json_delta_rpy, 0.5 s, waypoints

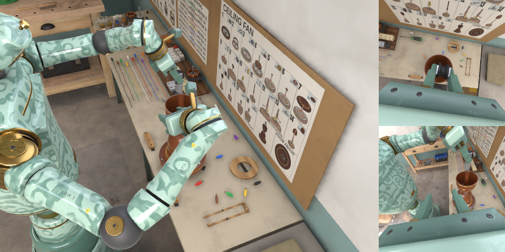R 456 -200 481, -15 86 -49, 99 17 0, 48. L 551 2 450, 49 -3 -87, -5 -100 0, 26. Base. Camera 251 -863 1103, 26 67 -70, 93 -37 -1

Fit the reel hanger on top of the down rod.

{"right": {"position": {"x": -0.1, "y": 0.2, "z": -0.1}, "rotation": {"roll": 0.1, "pitch": 0.0, "yaw": 0.0}}, "left": {"position": {"x": 4.9, "y": 0.1, "z": -4.9}, "rotation": {"roll": 0.0, "pitch": -0.4, "yaw": 0.0}, "grip": 0.00}}
